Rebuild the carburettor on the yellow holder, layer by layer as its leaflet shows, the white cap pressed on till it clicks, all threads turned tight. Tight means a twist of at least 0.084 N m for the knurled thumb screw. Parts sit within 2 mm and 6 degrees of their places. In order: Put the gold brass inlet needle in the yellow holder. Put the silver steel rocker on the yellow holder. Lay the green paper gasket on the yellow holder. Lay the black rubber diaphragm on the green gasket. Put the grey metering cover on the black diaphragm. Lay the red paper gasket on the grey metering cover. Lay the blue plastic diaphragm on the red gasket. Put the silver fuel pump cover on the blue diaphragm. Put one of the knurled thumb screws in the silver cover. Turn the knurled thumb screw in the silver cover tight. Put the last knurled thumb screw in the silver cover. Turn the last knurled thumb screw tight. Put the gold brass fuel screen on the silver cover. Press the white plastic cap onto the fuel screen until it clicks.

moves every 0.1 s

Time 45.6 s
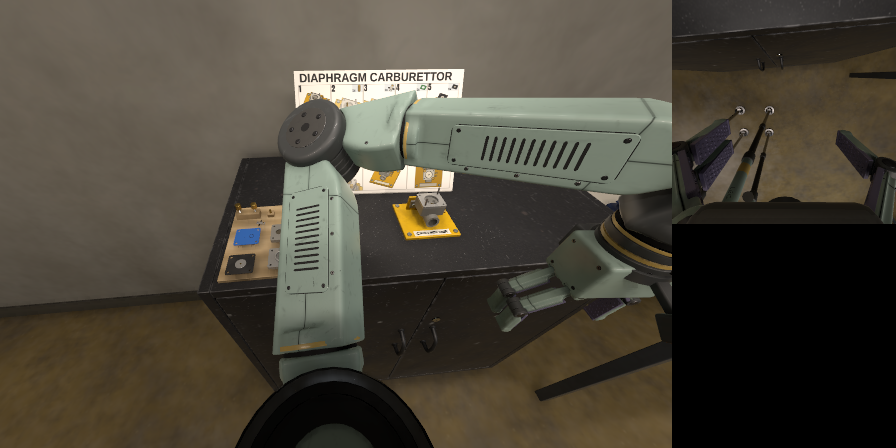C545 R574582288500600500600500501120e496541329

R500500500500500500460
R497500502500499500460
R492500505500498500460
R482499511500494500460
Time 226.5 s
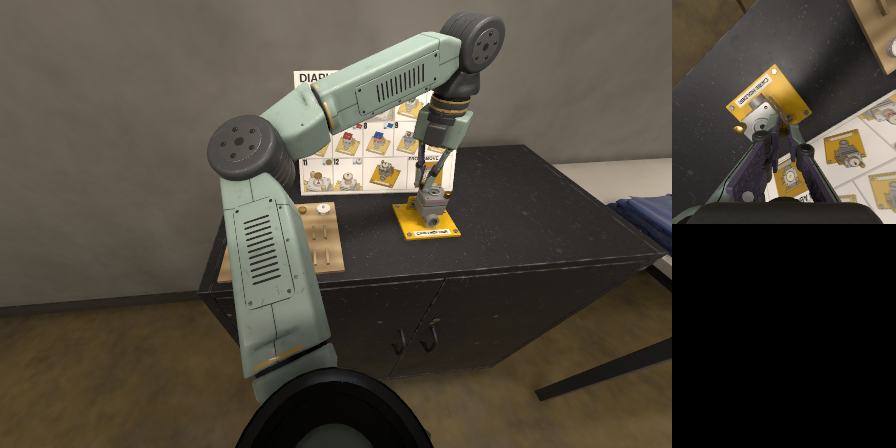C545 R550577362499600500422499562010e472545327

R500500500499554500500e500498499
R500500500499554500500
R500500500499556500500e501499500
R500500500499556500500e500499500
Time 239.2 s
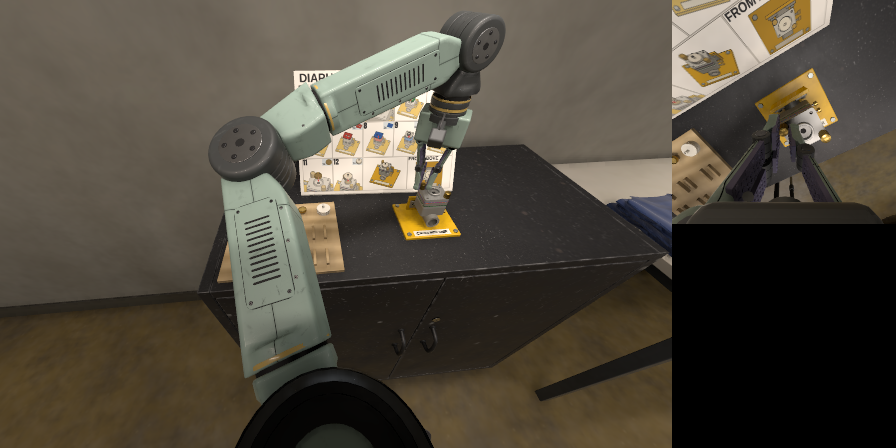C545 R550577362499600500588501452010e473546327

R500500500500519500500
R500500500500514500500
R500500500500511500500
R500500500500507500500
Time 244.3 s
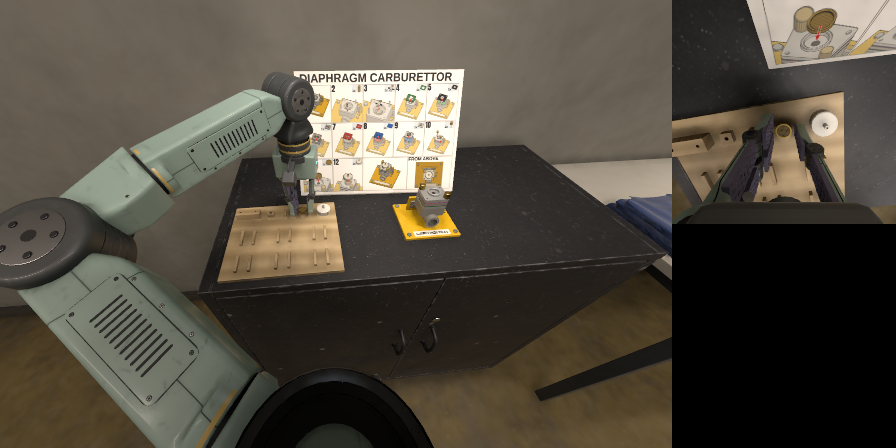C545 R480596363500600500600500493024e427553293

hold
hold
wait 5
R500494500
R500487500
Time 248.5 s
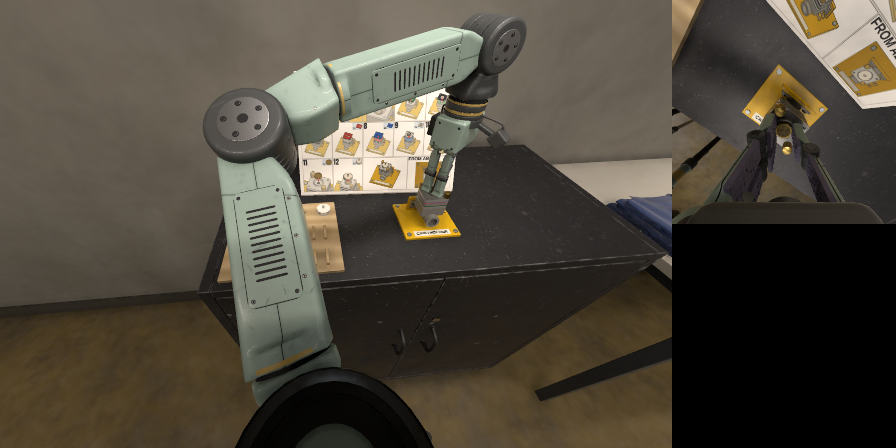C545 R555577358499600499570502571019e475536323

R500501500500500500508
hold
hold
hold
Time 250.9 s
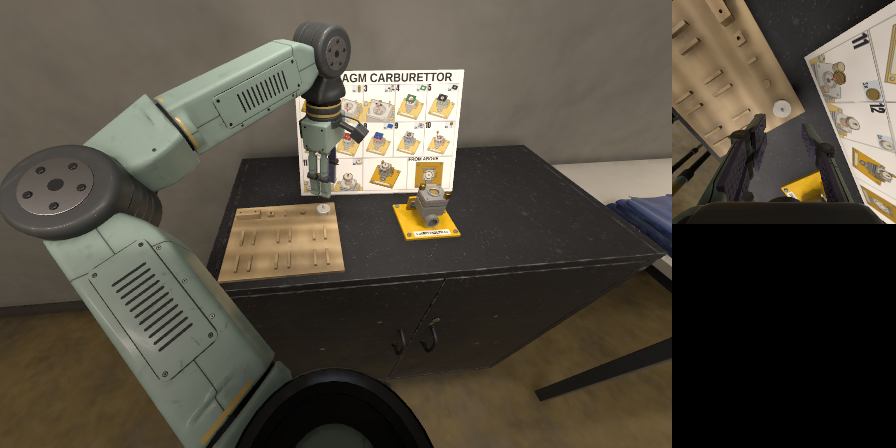C545 R495581365500600500541500591045e436542299

R495528501e492513498
R499518500
R500510500
R501506500
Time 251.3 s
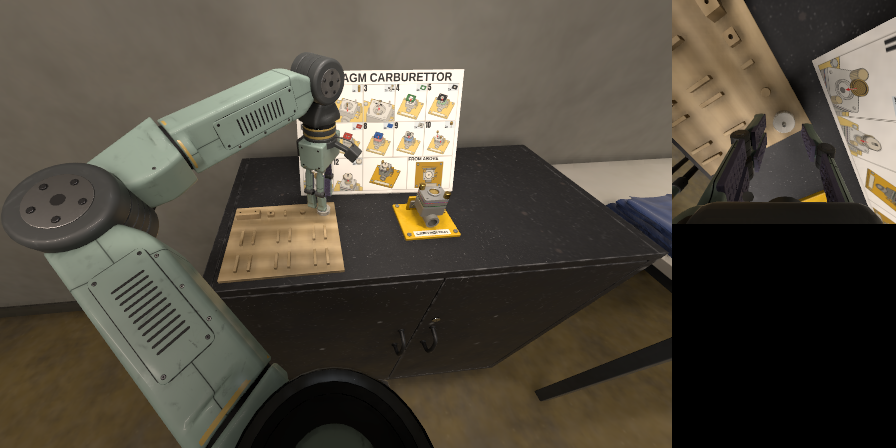C545 R493590365500600500541500591045e434546299

hold
hold
hold
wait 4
R499505500
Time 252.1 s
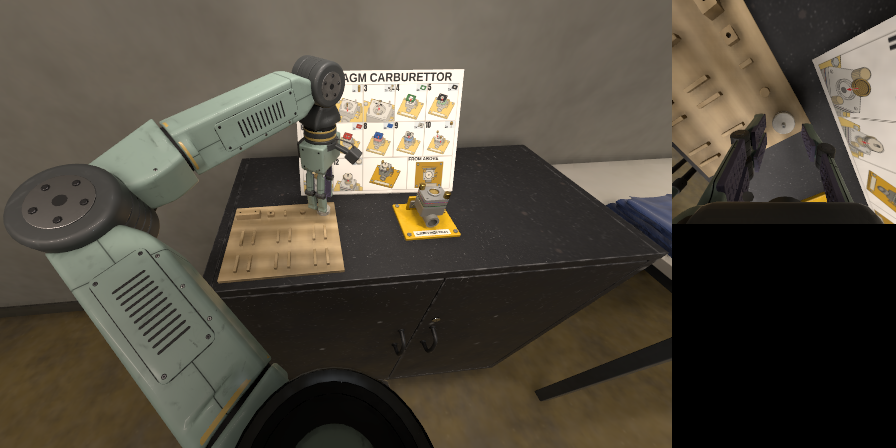C545 R493591365500600500541500591045e434547299

R500509500
R500512500
R500511500
R500510500
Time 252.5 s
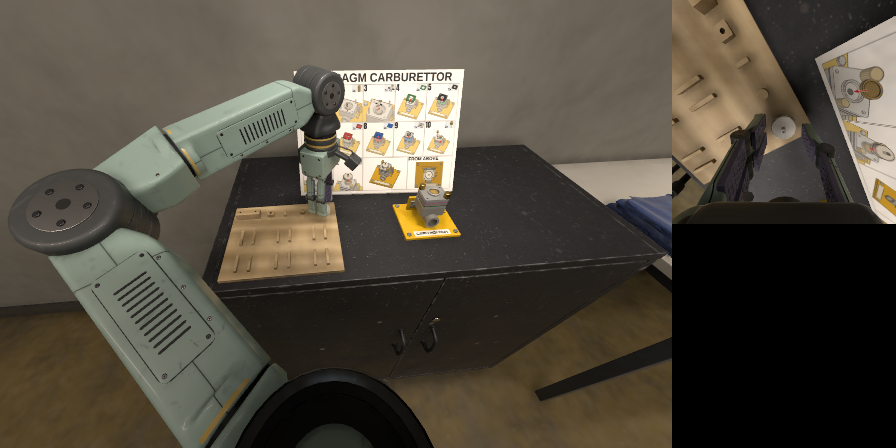C545 R493595365500600500541500591045e433548299

R500508500
R500505500
hold
R500501500
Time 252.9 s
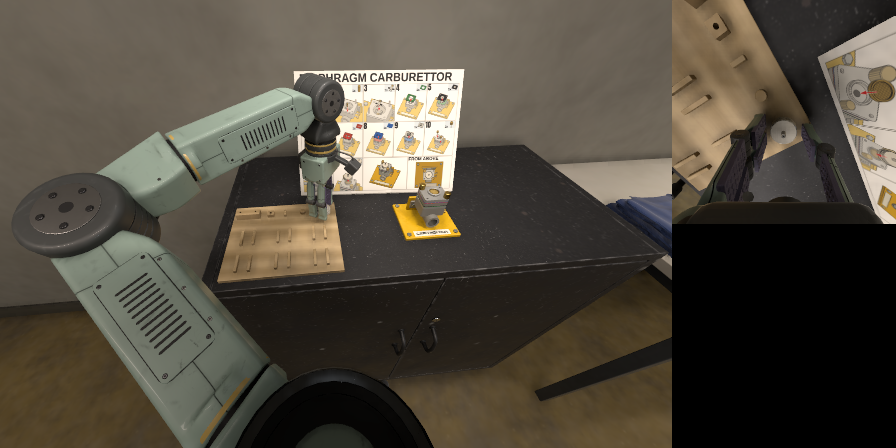C545 R493597365500600500541500591045e432550299

R500500500500500500476
hold
hold
hold
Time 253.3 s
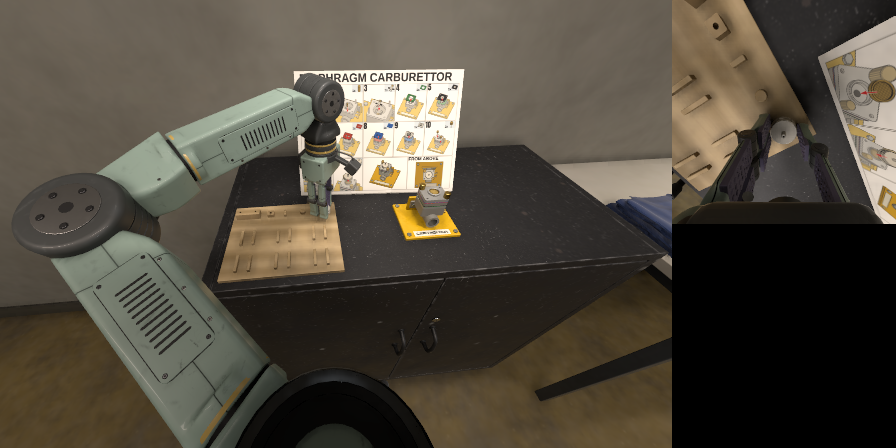C545 R493597365500600500541500591033e432550299

hold
hold
hold
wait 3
R500495500
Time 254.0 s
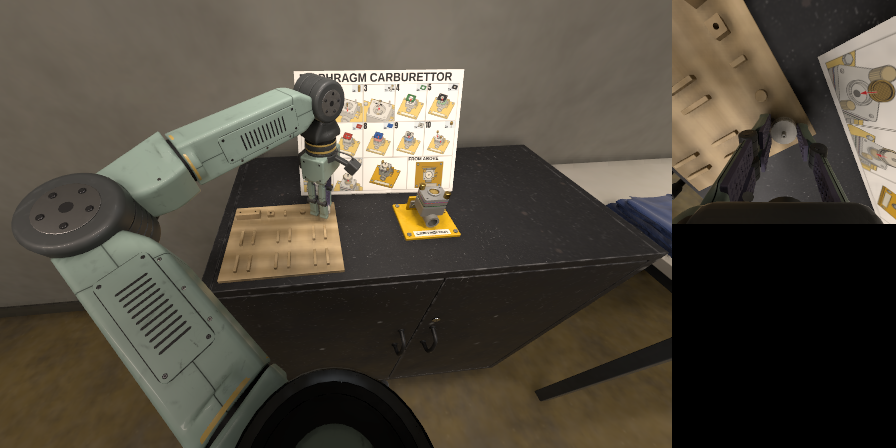C545 R493597365500600500541500591032e432550299

R500487500
R500475500
R501467500
R509461499500502500500
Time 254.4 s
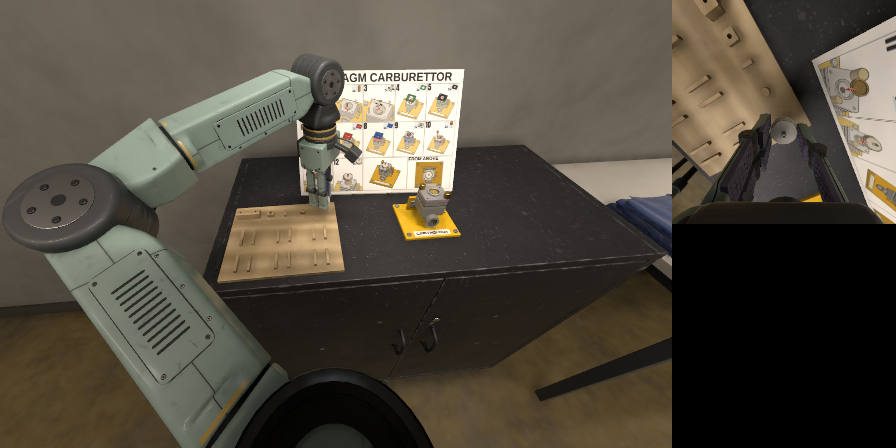C545 R493588365500600500541500591032e434546299

R519460498500504500500
R533469497500506500500
R544480496500507500500
R550490495500508500500
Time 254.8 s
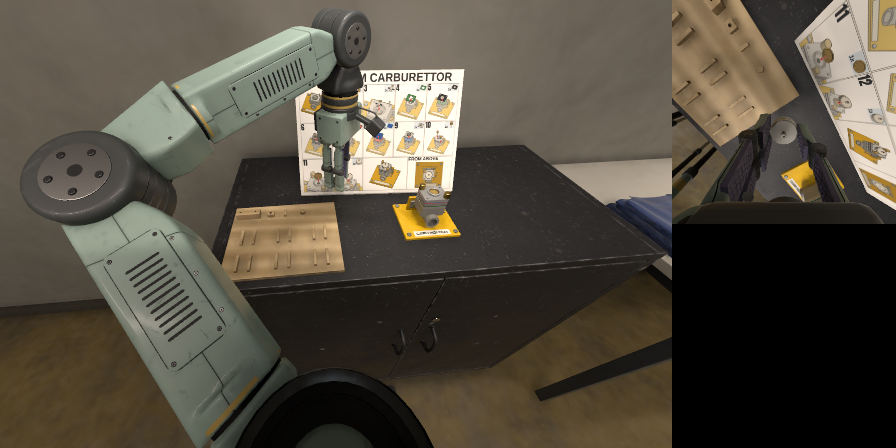C545 R505575364500600500548500588032e442539304

R551493494500508500500
R552493494500509500500
R551493495500509499500
R552493495500509499500
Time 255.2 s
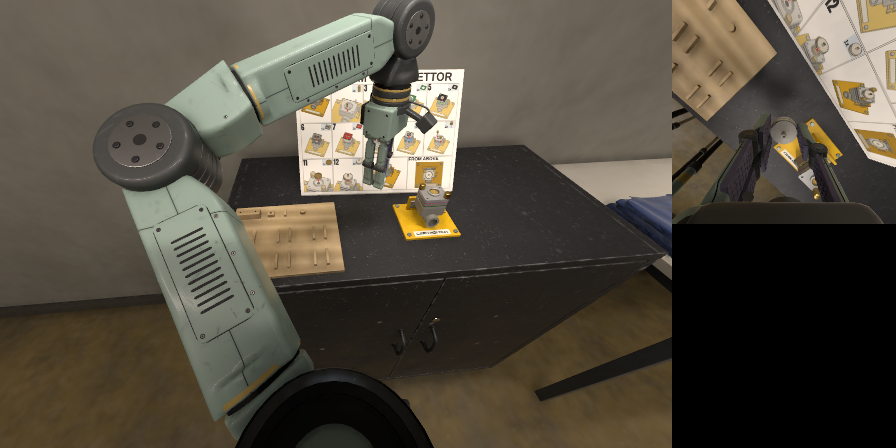C545 R527572361500600500558500581032e455536313

R550494495500508499500
R550494494500508500500
R548495495500508500500e537493513
R540502495500506500500
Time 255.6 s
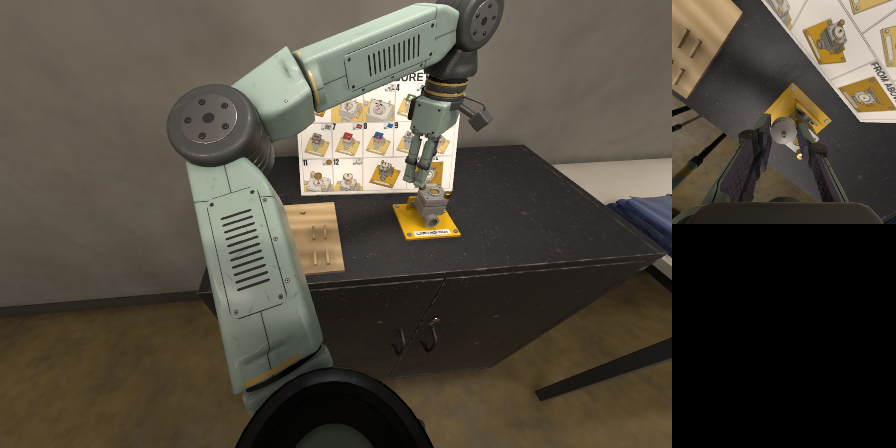C545 R547570359499600499568501574032e470533320

R529511497501504499500
R515515499
R505514500
R500509500
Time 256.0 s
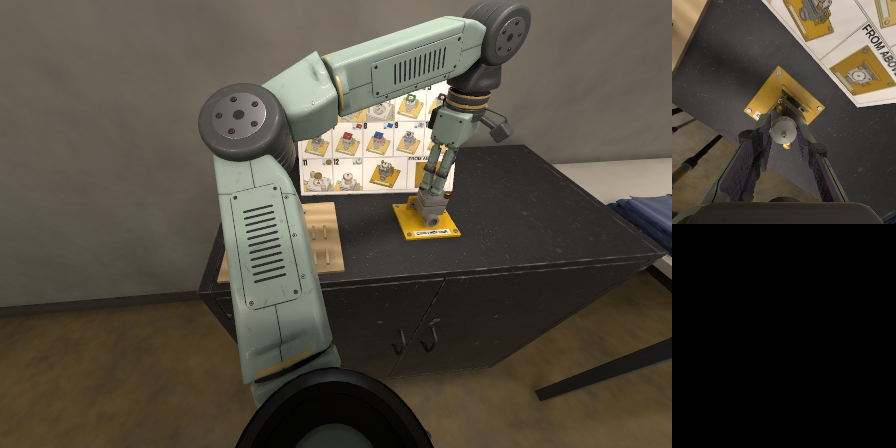C545 R555574358500600500570500571032e475535322

R500505500
R500502500
hold
hold
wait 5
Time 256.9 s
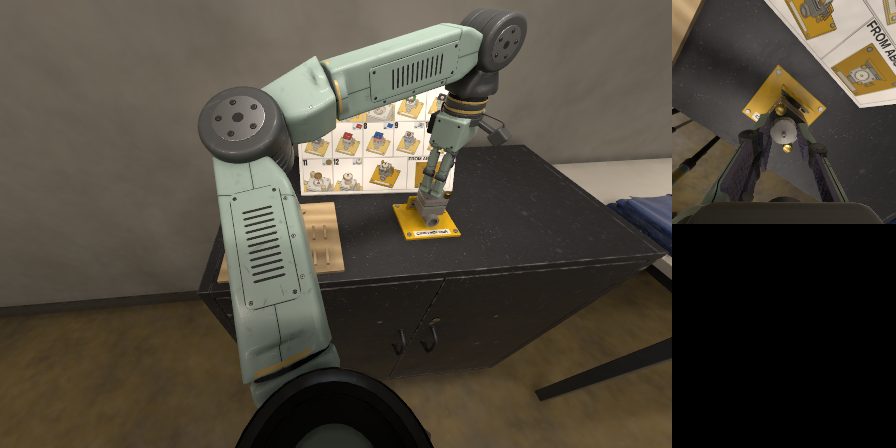C545 R555576358500600500570500571032e475535322

R500501500499500499500
R500502500
R500502500500500499500
R500502500
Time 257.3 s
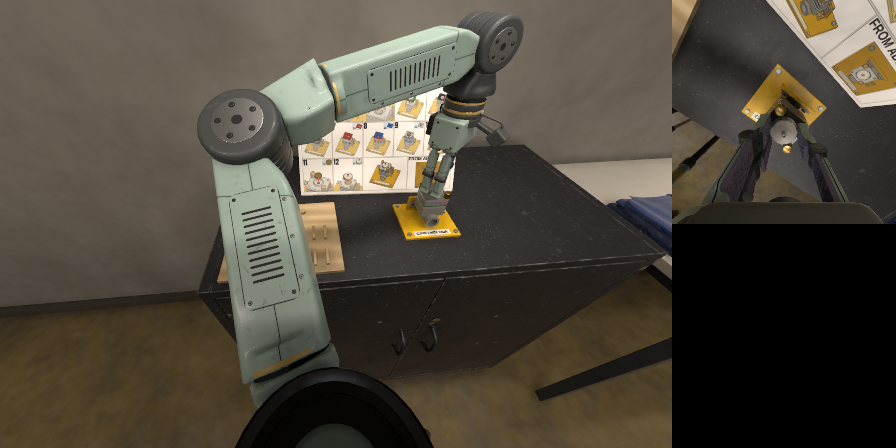C545 R555577358501600500570499571032e474536323

R500502500
R500502500
R500502500
R500502500
R500503500
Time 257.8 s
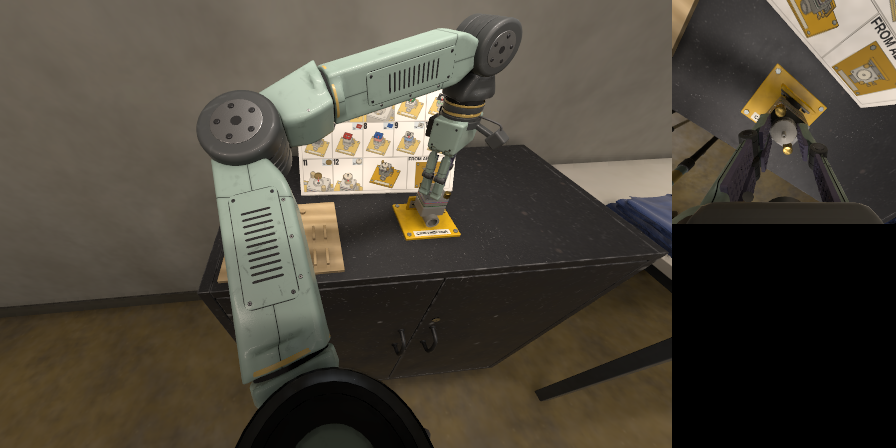C545 R555577358501600500570499571032e474536323

R500504500
R500505500
R500506500
R500506500
R500507500
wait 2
R500503500
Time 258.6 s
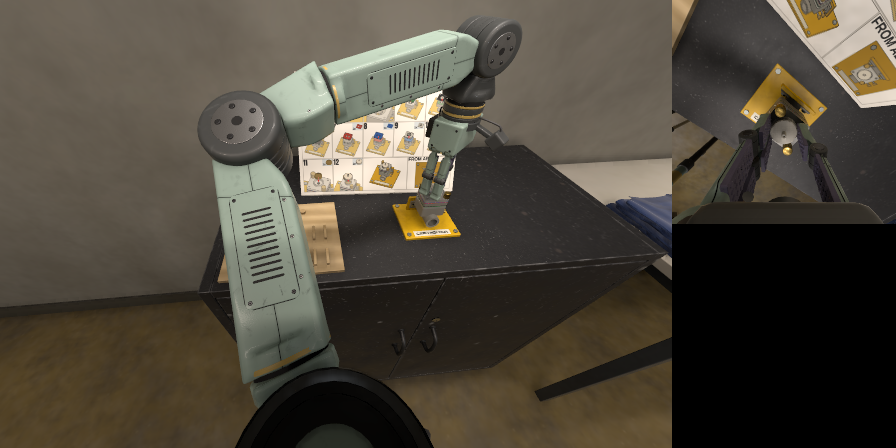C545 R555578358501600500570499571032e474536323

R500499500
hold
R500498500
hold
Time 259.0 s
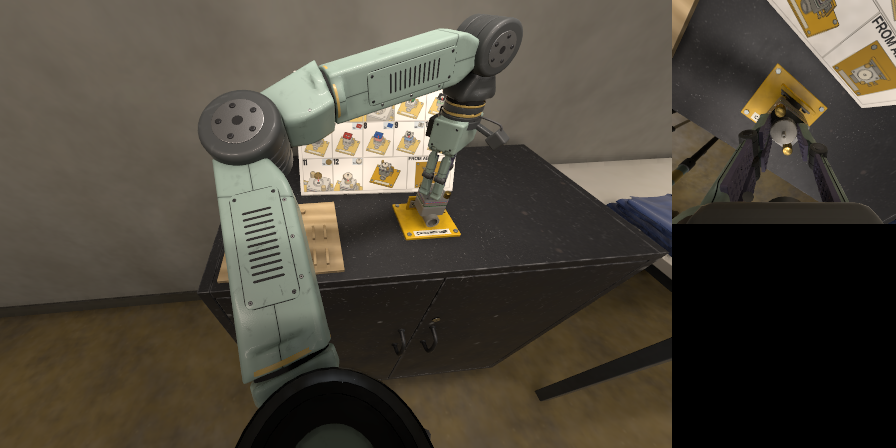C545 R555577358501600499570500571032e474536323

hold
R500500500500500500500
hold
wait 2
R500500500500500500514
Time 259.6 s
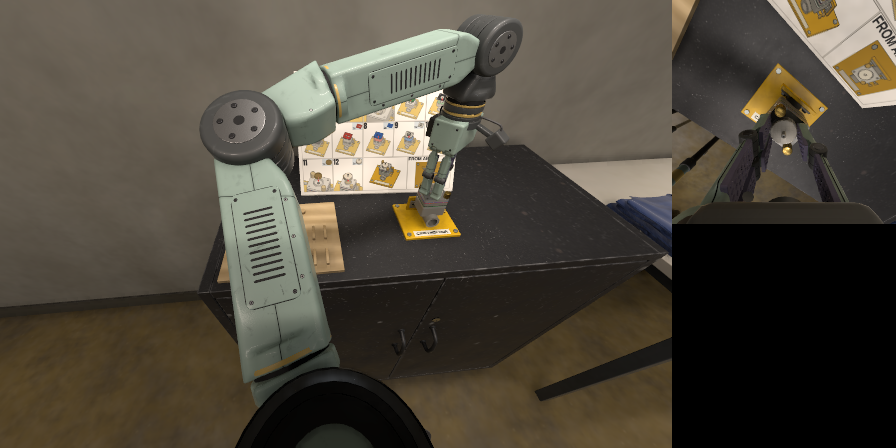C545 R555578358501600499570500571032e474536323

hold
hold
R500500500501500499500
hold
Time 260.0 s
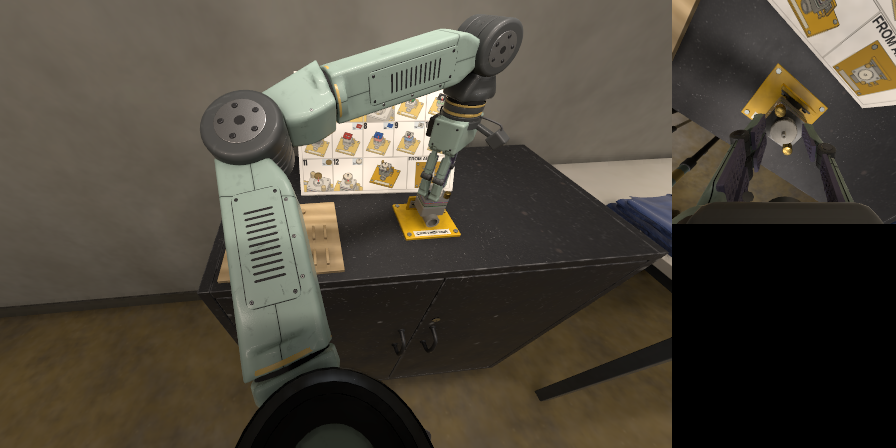C545 R555577358501600499570500571046e474536323

hold
R500498500
R500493500
R499487500
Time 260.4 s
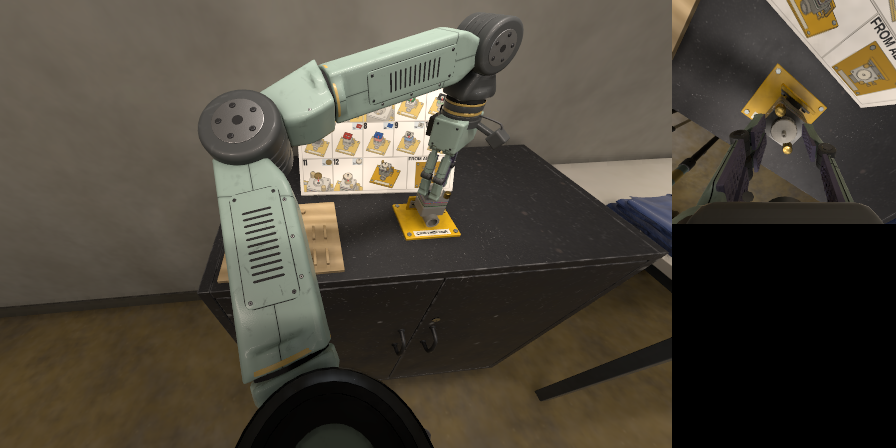C545 R555576358501600499570500571046e474536323

R500479499
R500472498
R501466496
R501466493
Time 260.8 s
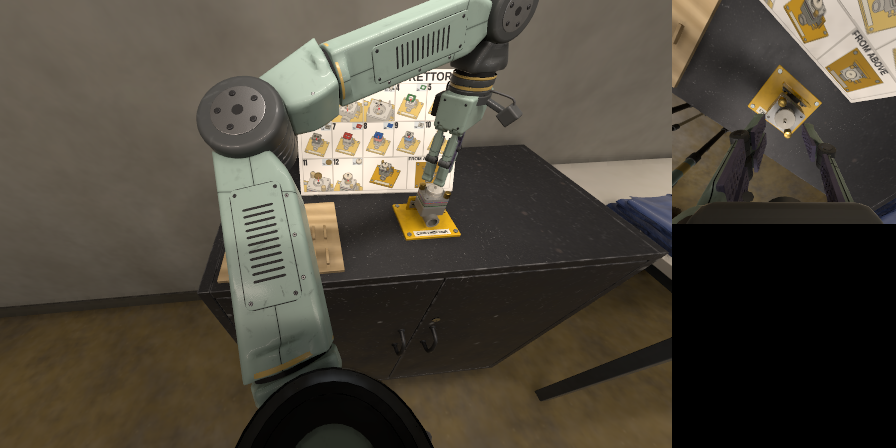C545 R555566357501600500570499571046e476532321

R501469490e507494498
R501475490e506500502
R500484494e504501502
R500490496500500500500
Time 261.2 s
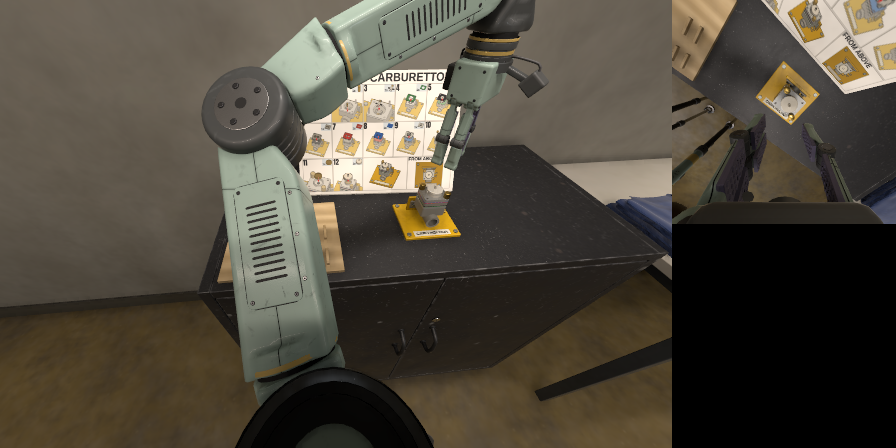C545 R555555354501600500570499571046e479530321

R500495497
R501498499
R500499500
R500500500
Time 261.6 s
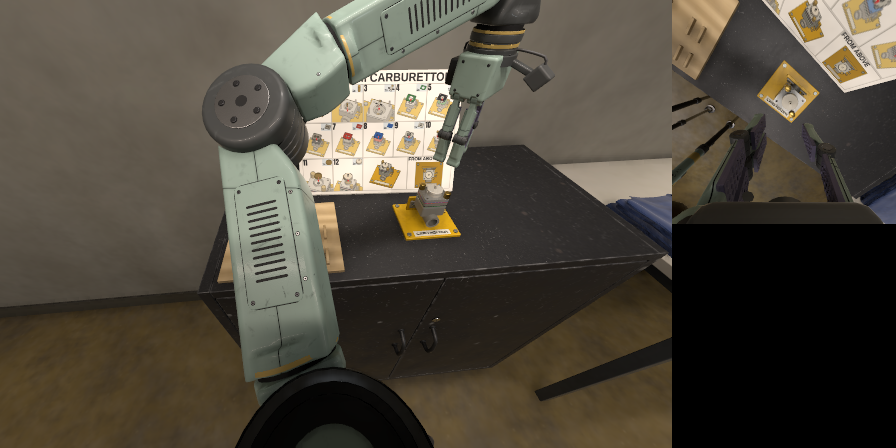C545 R556553353501600500570499571046e479529320

hold
hold
hold
hold
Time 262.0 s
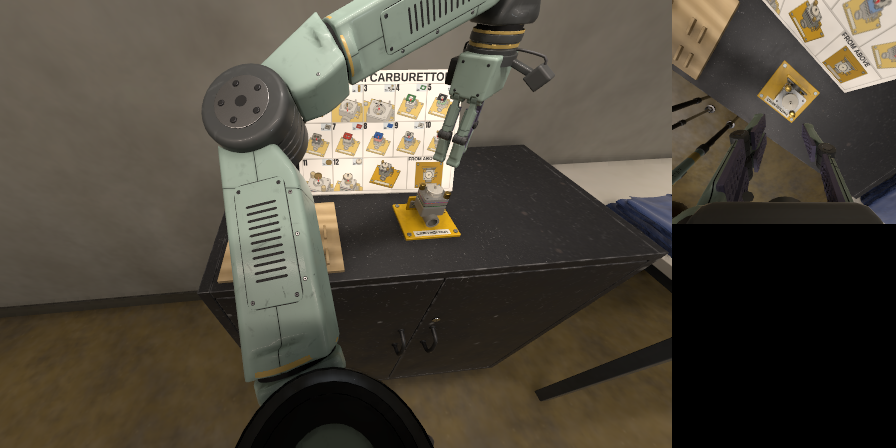C545 R556553353501600500570499571046e479529320

hold
hold
hold
hold
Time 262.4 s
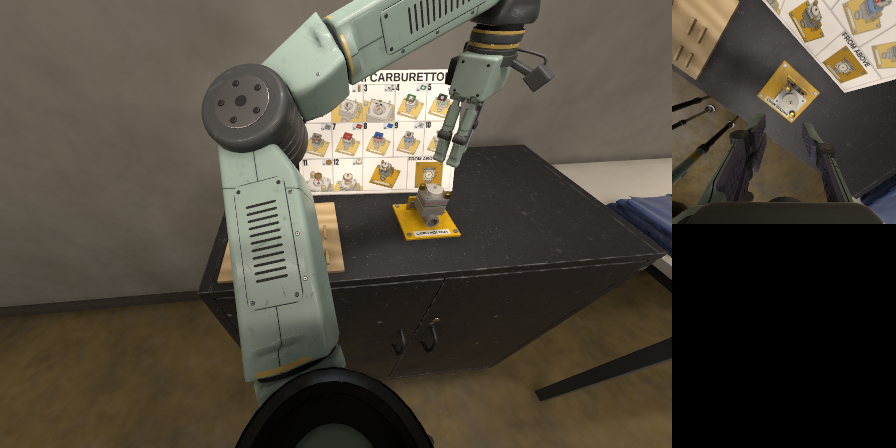C545 R556553353501600500570499571046e479529320

done
